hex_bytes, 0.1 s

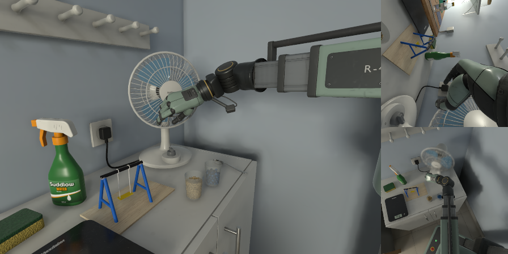R -72 153 646, -54 68 49, -74 -11 -66, 27, tips 15 17 124, 15 76 125, 7 43 74, -10 40 66. Camera 334, 0 25 97, 100 0 0

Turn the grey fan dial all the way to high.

8547758787657FB751B72800800800800800800800800800800800800
